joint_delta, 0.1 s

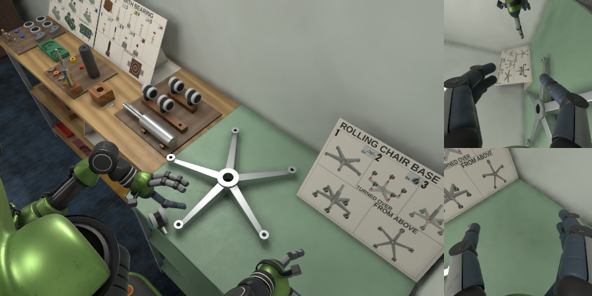R joints 41 -17 138 44 -74 73, 450 -435 145, 64 -51 -57, -62 -79 0, 126, tips 0 -75 146, 12 74 147, -12 74 147. L joints -17 -19 139 35 -89 -33, 390 -44 182, 45 -89 -8, -16 1 -99, 72, tips 0 45 146, 12 -44 146, -12 -43 147. Torso joints 514. Base. Camera 107 -479 1033, 45 43 -78, 68 -73 -1

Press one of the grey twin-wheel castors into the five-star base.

Ri500500500m500500500 L524517500487468377501t500500500i500500501m500499500 B500500500
